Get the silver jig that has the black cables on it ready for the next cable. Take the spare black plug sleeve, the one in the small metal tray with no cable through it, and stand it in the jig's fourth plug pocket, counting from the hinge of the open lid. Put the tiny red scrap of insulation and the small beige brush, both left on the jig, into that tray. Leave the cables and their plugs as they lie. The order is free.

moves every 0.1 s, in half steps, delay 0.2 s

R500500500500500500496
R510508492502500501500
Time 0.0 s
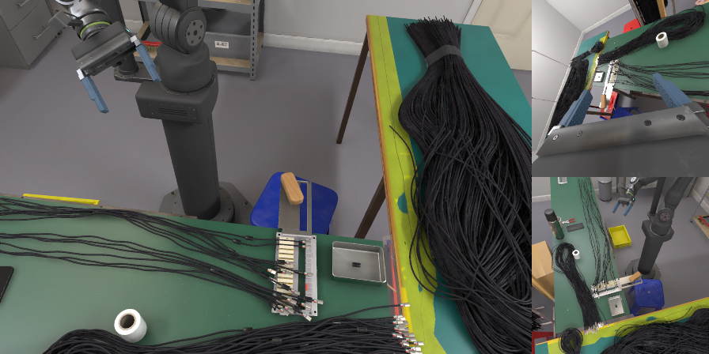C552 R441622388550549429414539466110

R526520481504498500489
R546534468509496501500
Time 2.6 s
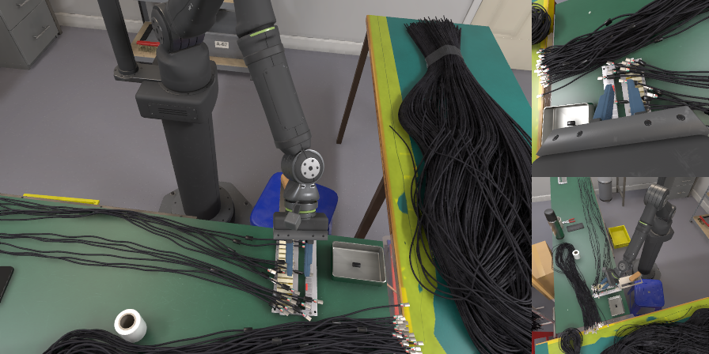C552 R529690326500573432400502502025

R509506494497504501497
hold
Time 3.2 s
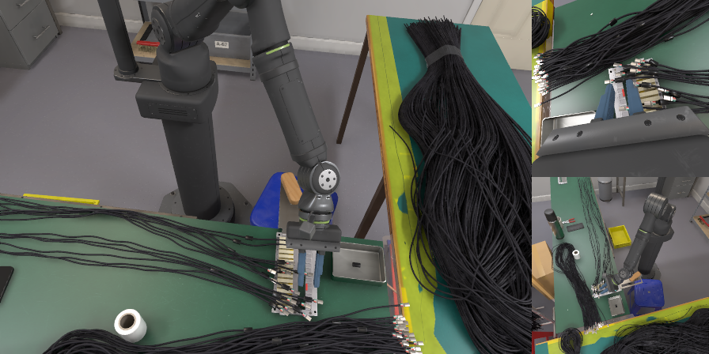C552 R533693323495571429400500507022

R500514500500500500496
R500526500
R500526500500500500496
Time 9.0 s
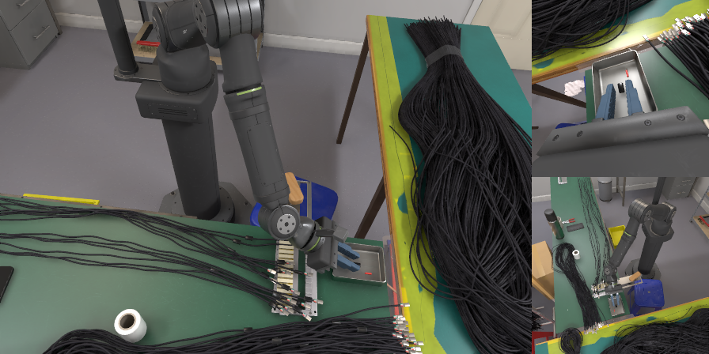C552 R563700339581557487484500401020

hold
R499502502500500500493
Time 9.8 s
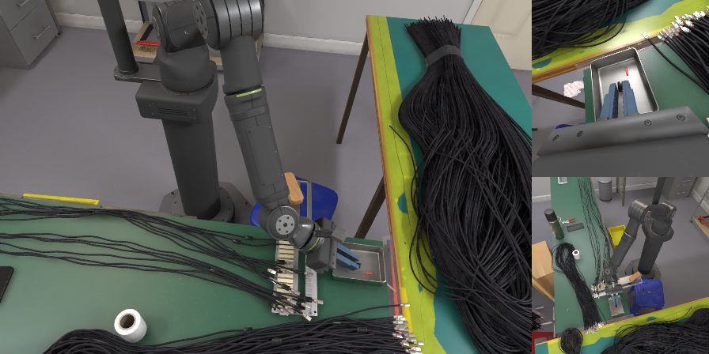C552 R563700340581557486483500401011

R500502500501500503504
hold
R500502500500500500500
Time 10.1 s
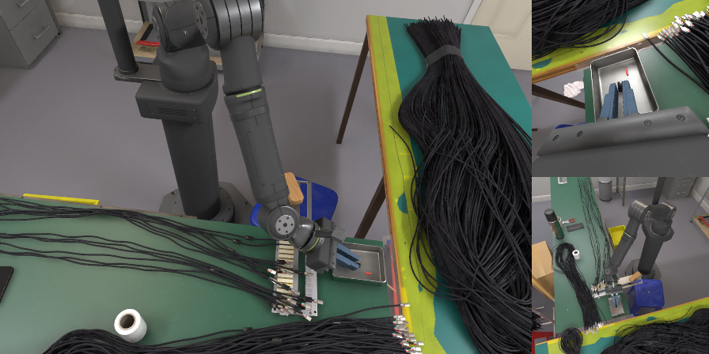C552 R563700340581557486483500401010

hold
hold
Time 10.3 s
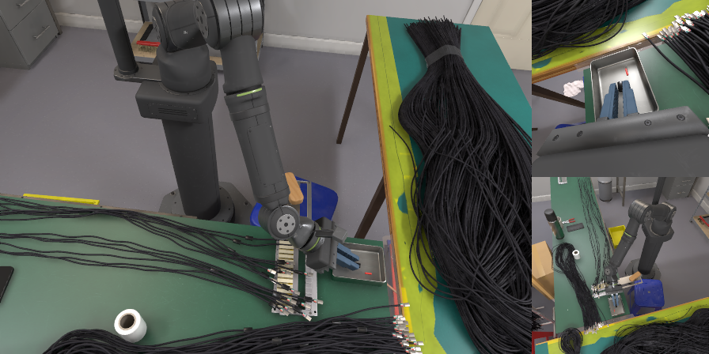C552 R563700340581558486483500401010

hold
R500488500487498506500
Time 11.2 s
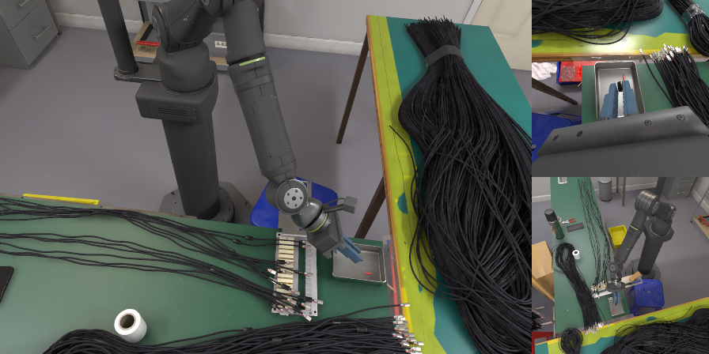C552 R562691340572564472497463407011

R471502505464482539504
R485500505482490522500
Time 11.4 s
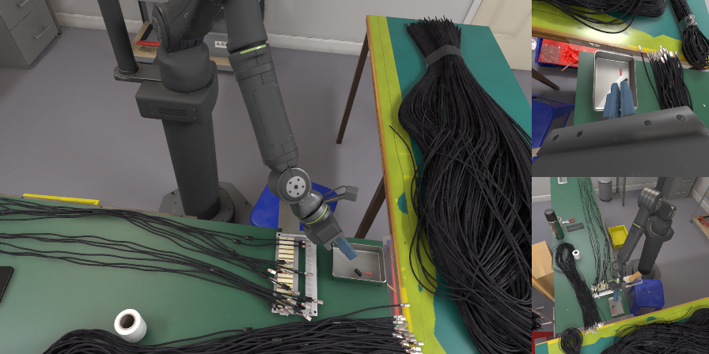C552 R558690340564568465510447416005

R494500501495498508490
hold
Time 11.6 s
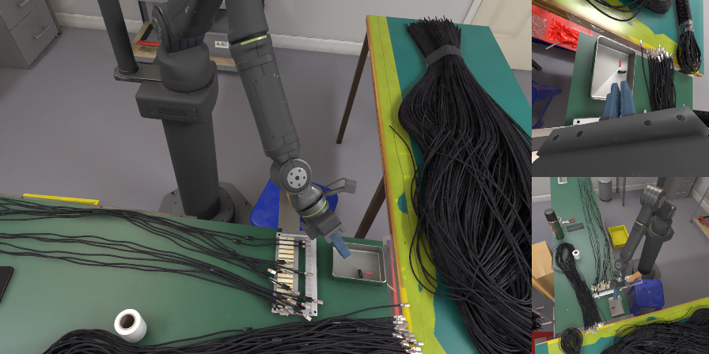C552 R555691341557572460524439425000

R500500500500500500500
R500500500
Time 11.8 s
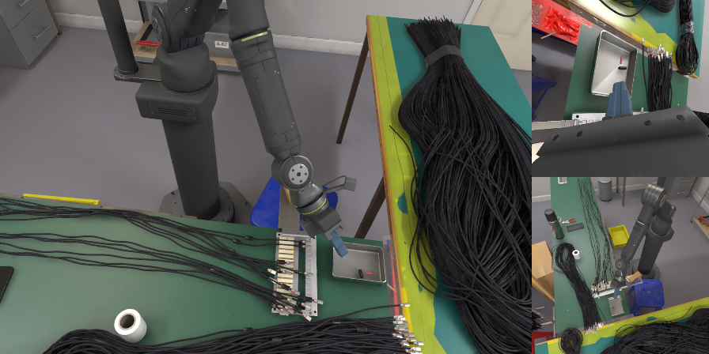C552 R554691341555573458527438426000

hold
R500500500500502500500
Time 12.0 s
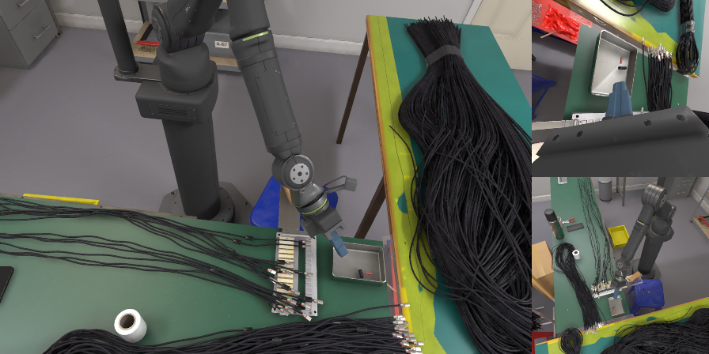C552 R554691341555573458527438427000

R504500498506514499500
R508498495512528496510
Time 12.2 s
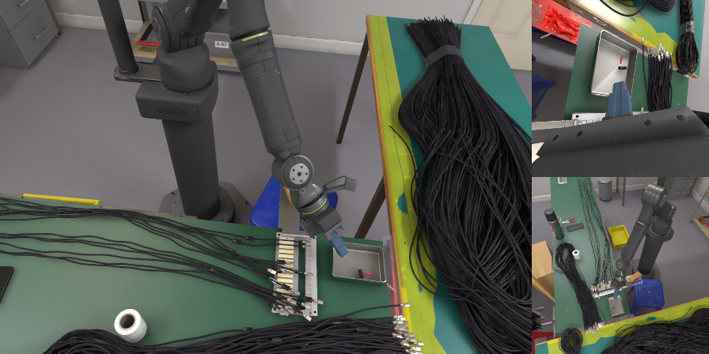C552 R554691341555573458527438427000

R511498493517544492507
R513498491517552487509
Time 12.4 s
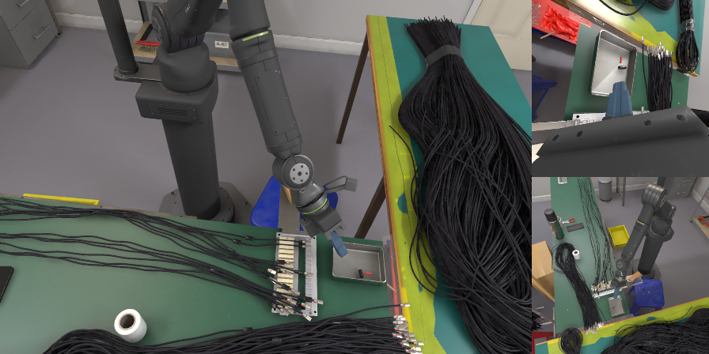C552 R555691341552573457521440423000

R514498492516554486500
R511498493513550487500
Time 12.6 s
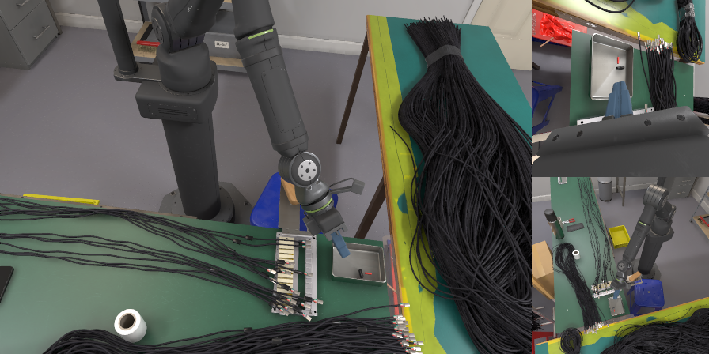C552 R555690340549574454510443419008

R511498493510548485500
R513498491506548483506
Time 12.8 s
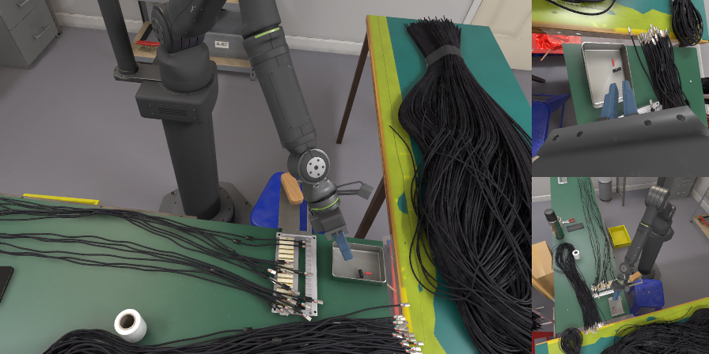C552 R557690339543575450491448415010

R514498492503548481509
R514498492502552475500
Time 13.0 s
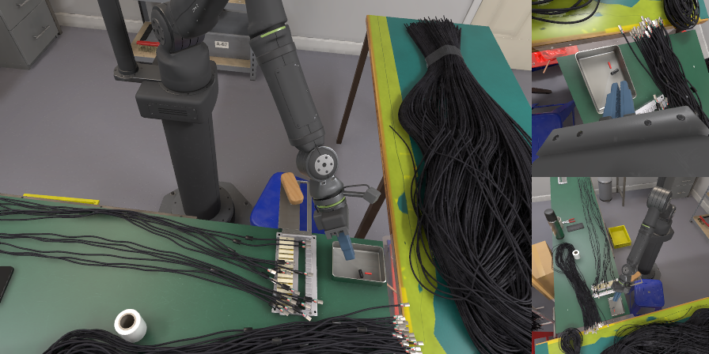C552 R558690338538575446473453416004

R515498491502556471511
R515496491499556468500
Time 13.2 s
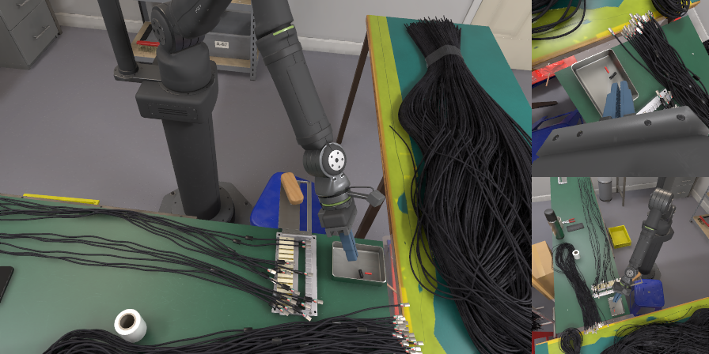C552 R559690338533573441456456422004

R515498491496556465503
R514498492494554461500
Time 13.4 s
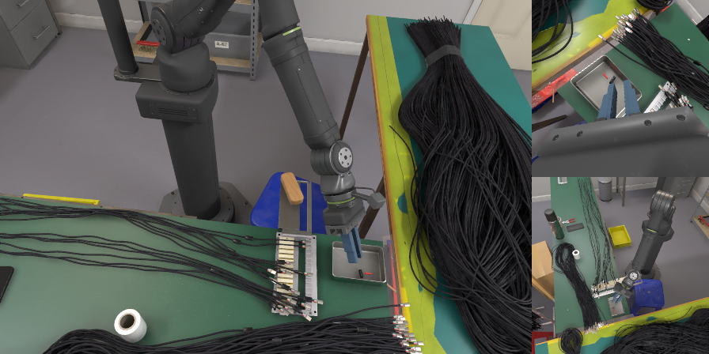C552 R561690337528571435437462432015

R515498491492550460500
R513508491491546459500
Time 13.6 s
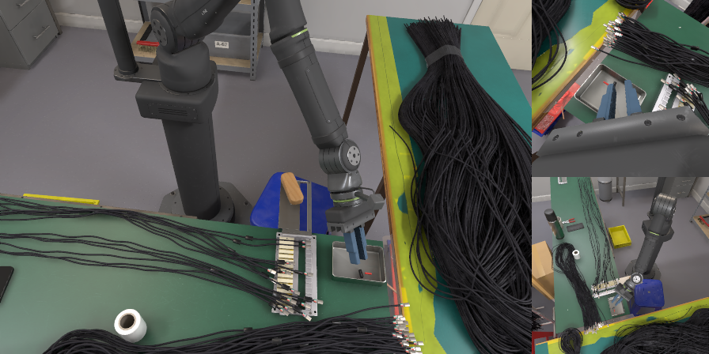C552 R562689336522567429420470447018

R510518495490540463500
R505526496493528474500
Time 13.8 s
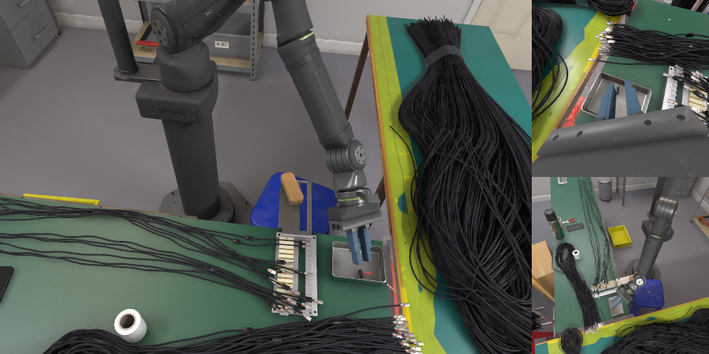C552 R564689335518562423409482464018

R503530499497516486503
R498522499499508494500
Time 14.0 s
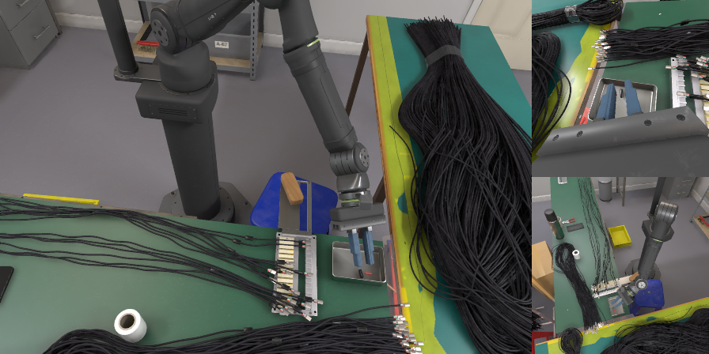C552 R565691334515556419403494478018

R500508500
hold
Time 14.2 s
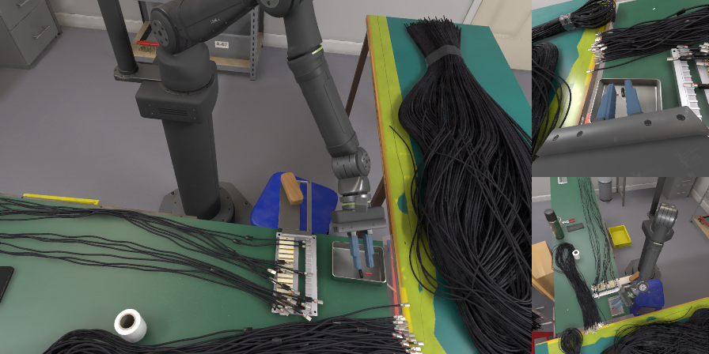C552 R565694334512555417401499485018

hold
hold
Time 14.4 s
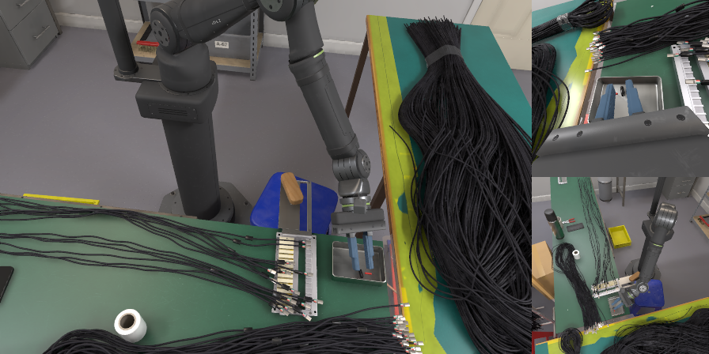C552 R565695334512554417401500486021

hold
R500512500500500500495
R500522500
R500524500
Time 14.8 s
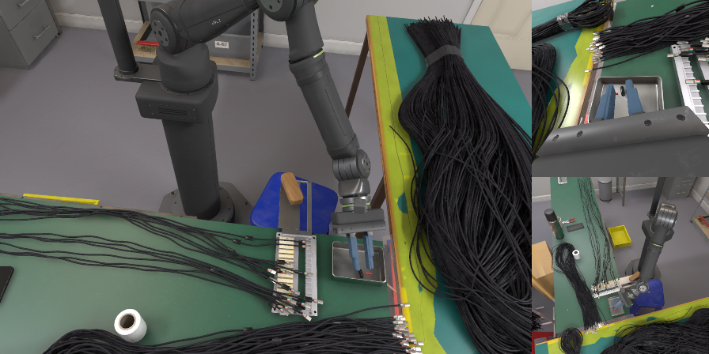C552 R565695334512554417401500486021

R500518500
hold
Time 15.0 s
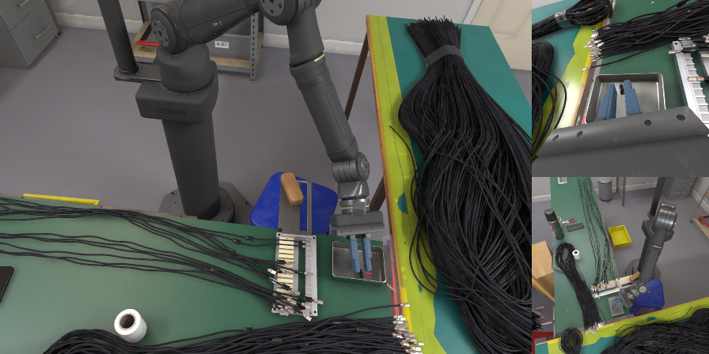C552 R565698334512554417401500486016

hold
R500500500
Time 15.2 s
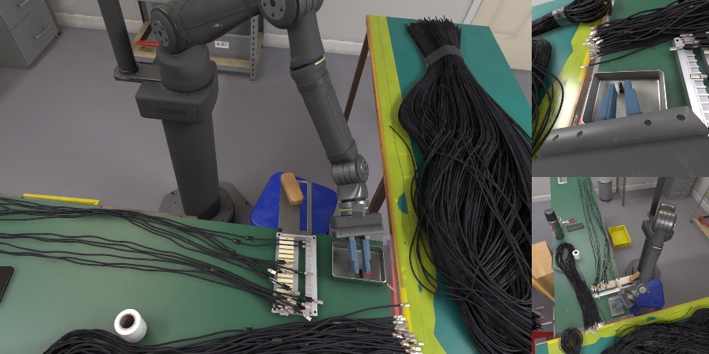C552 R565700334512554417401500486016

R499500502502500501494
hold
R500500500500500500494
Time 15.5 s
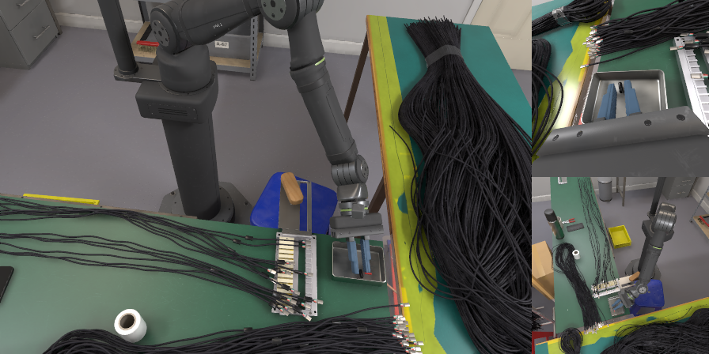C552 R565700334512554417401500486016

R501502498500500500495
R500500500500500500497
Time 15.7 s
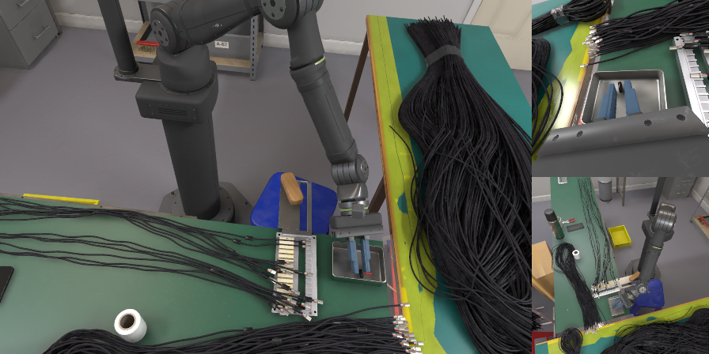C552 R565700334511555417401500486013

hold
R500500500500500500497
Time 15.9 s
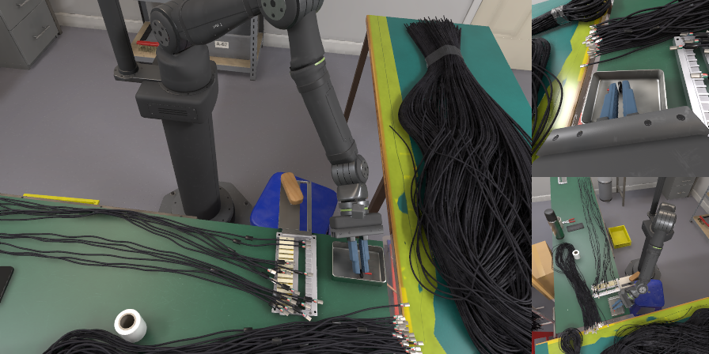C552 R565700334511555417401500486010

R500500500500500500497
R500500500
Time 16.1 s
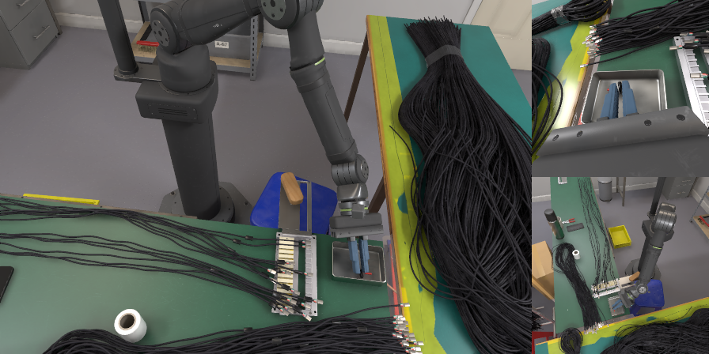C552 R565700334511555417401500486006

hold
R500500500500500500504
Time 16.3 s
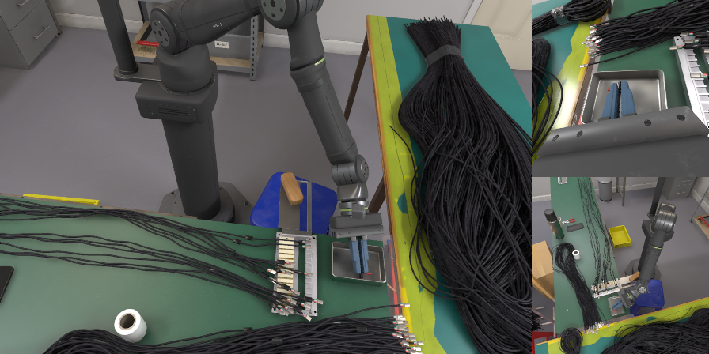C552 R565700334511555417401500486006

hold
hold
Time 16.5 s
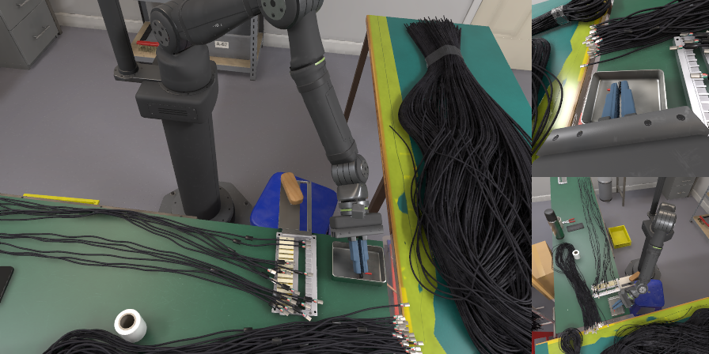C552 R565700334511555417401500486006

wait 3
R501486498506488499500
R501470498510476499500
R496456500516464501500
R493454503521454501500
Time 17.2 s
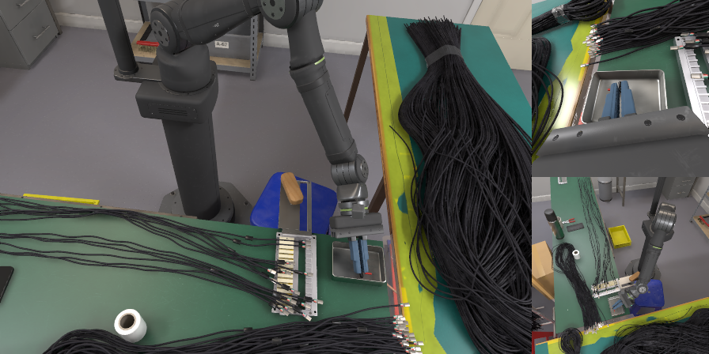C552 R566699334514556418401500483006

R479470508525452506500
R466488512528450513500
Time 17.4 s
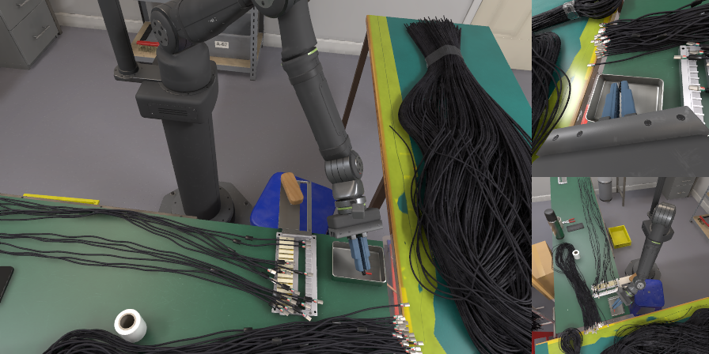C552 R565694334524560423404501471006

R465498514530452516500
R461500513528454520500
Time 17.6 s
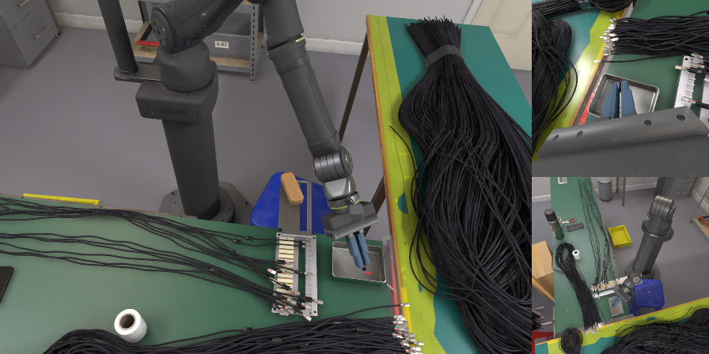C552 R563691335535566434411503455006

R461502513526454526500
R459500512526454530500
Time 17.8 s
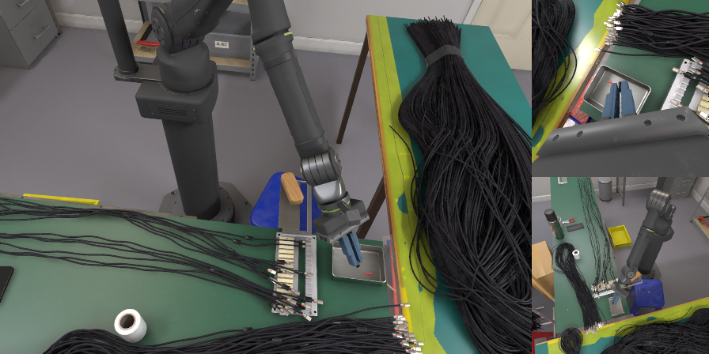C552 R560690336542574448420503441006

R462500511524458534500
R462500511523460536500
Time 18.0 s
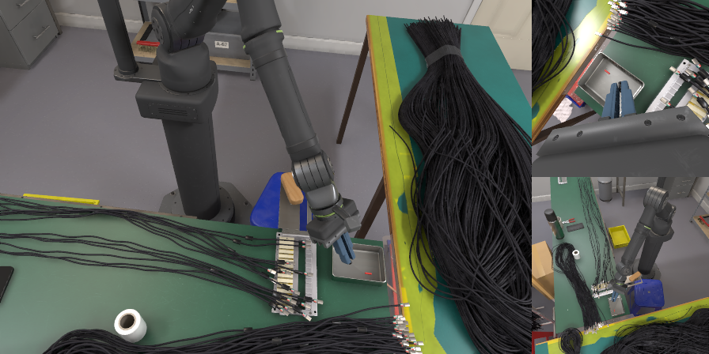C552 R556690338542582462431503428006

R465502511519462541500
R463500510518464542500
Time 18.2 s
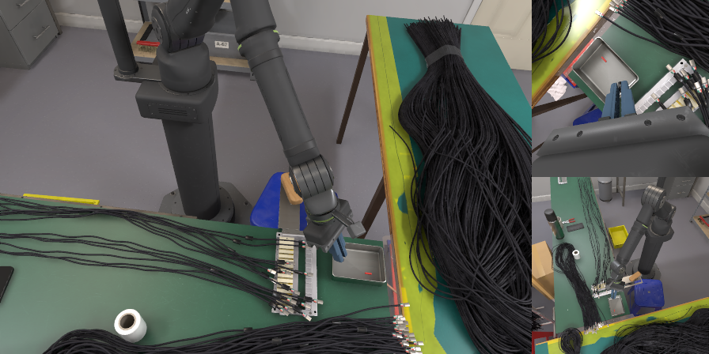C552 R552690339537590476443502418006

R469500511516468546500
R469502511517470548500
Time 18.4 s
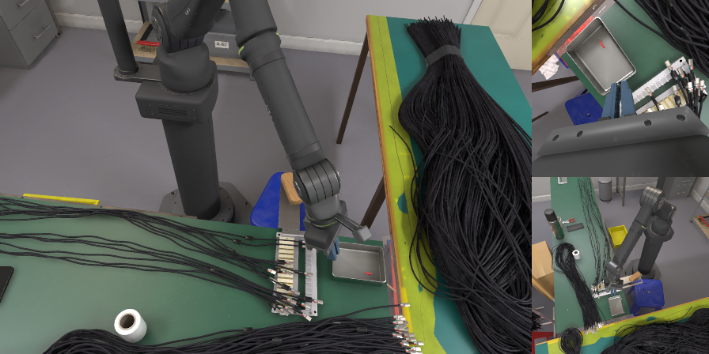C552 R548690340526596488455501411006

R472502511514474549500
R473502509511476550500
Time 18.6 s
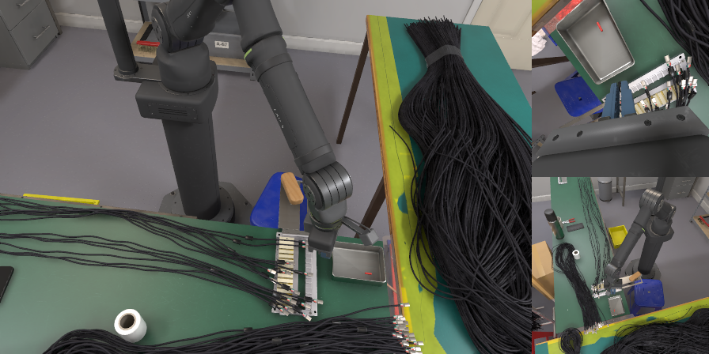C552 R544690341512599496466500406006

R476502508508480550500
R479504508507484549500
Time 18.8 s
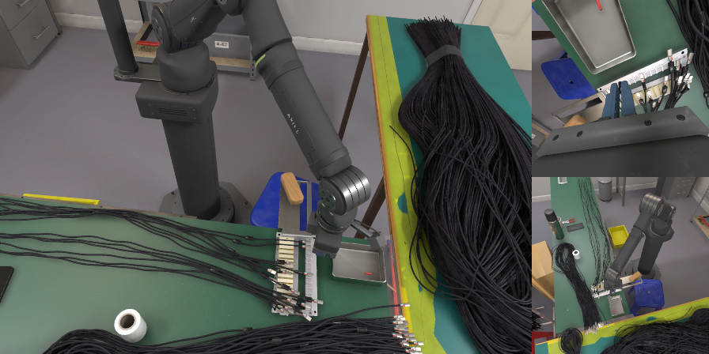C552 R541690342494600502475500403006

R487516506507486542500
R500528504505490536500
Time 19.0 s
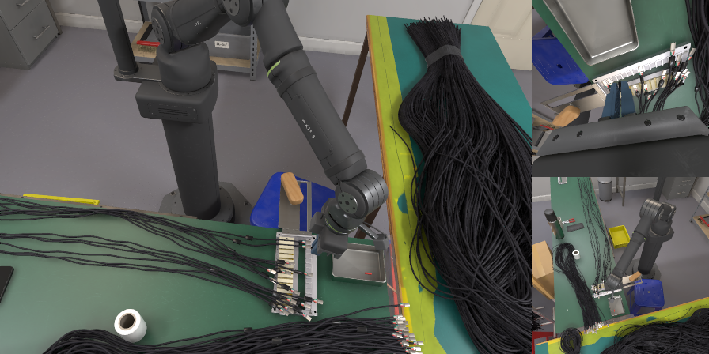C552 R537690343472596504484500401006

R503530502503492528500
R506526502502494523500
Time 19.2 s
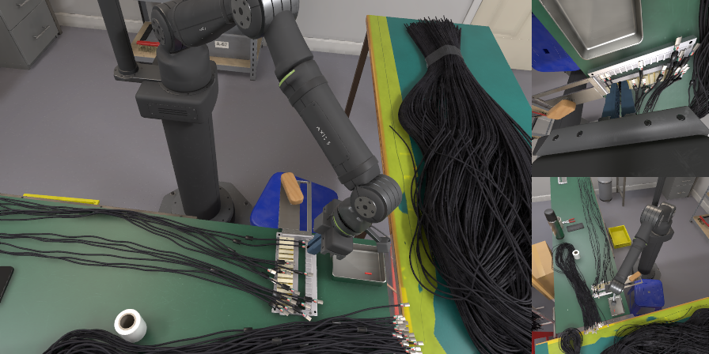C552 R536692344461592505488500401006

R503516499500496512500
hold
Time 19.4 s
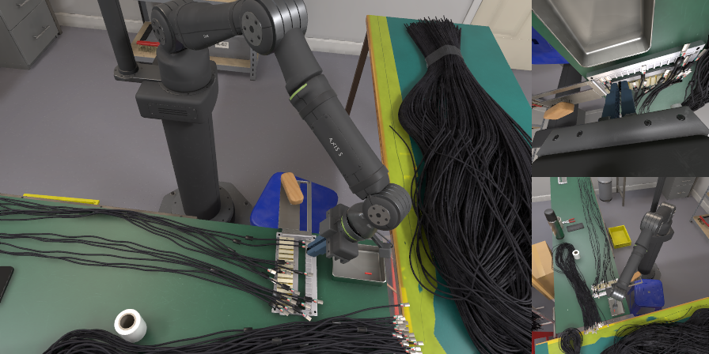C552 R536695344450587505491500400006

hold
hold
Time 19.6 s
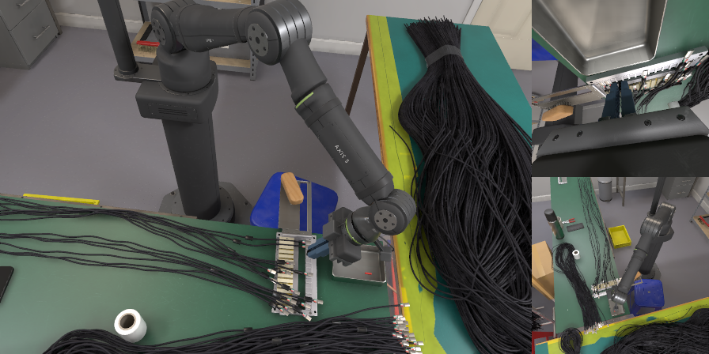C552 R537697344446584504492500400006

R500504500
R500506500
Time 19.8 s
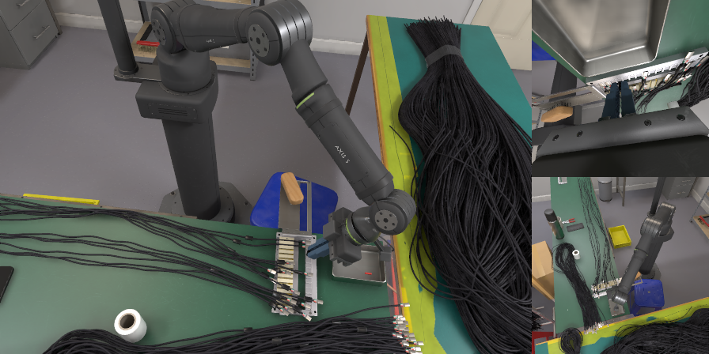C552 R537697344446584504492500400006

R501508498
R501508498
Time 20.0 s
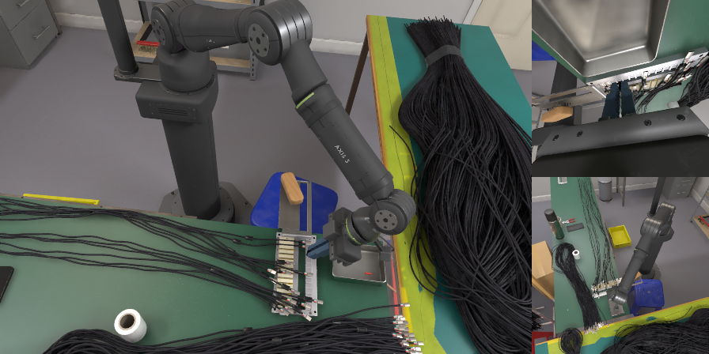C552 R537697344446584504492500400006

hold
hold
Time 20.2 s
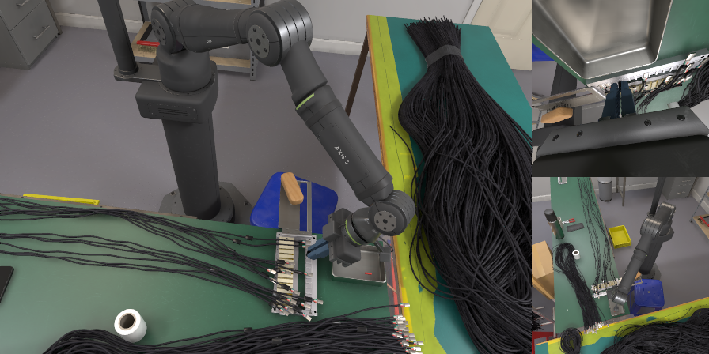C552 R537698344446584504492500400006

R499502502
hold
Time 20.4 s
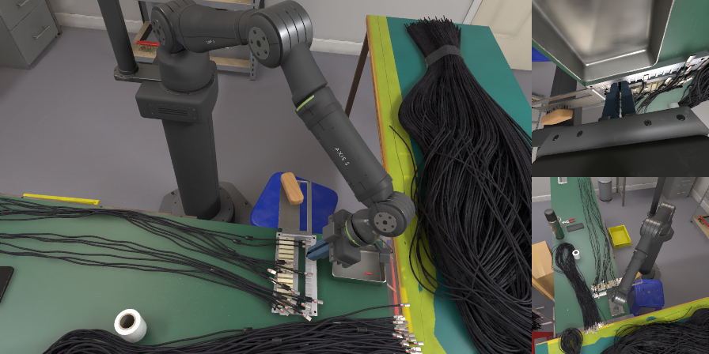C552 R537698344446584504492500400006

hold
hold
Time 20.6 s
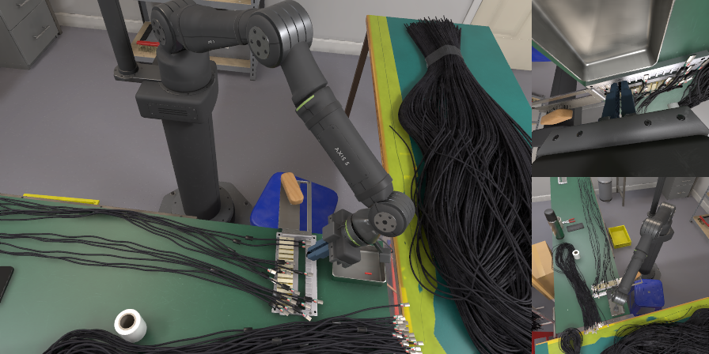C552 R537698344446584504492500400006

hold
R500500500500500500510
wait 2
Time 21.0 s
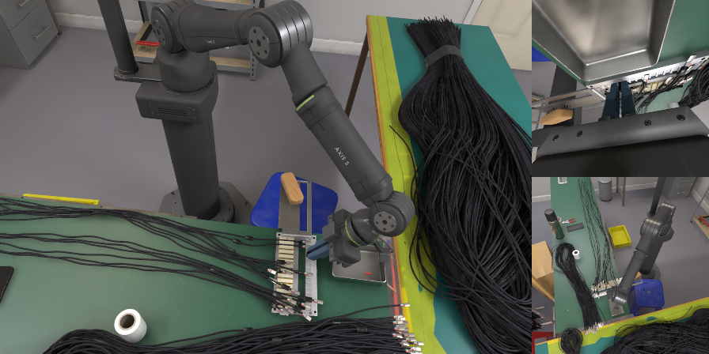C552 R537698344446584504492500400006

hold
hold
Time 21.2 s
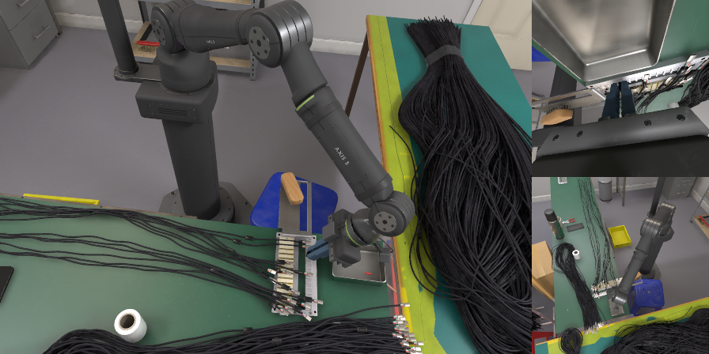C552 R537698344446584504492500400009

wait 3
R512482500497498498503
R524462499492494497507
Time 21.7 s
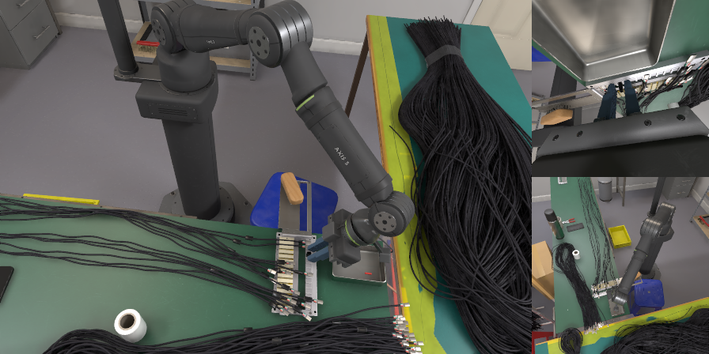C552 R537699344446584504492500400016

R534446502487488499500
R533444507485480502509
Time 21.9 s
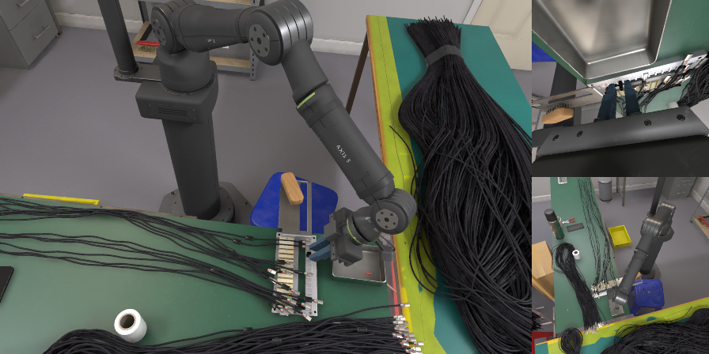C552 R538696344446584502493498400016

R518462521482470510500
R497486531482462517503
